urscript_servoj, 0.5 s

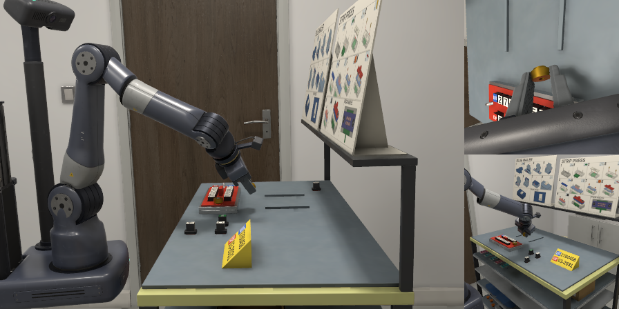R joints 22 20 95 49 58 -49, 522 -35 78, 47 50 -73, 16 -86 -49, 23. Torso joints 363. Base. Camera 351 -1225 342, 11 98 -15, 99 -11 -4
servoj([0.3908, 0.3461, 1.6613, 0.8547, 1.0167, -0.8506])
rq_move(201)
set_torso([0.363])
set_base([0.000, 0.000, 0.0000])

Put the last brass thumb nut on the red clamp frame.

servoj([0.2475, 0.2159, 1.7928, 0.8507, 0.8372, -0.0265])
rq_move(222)
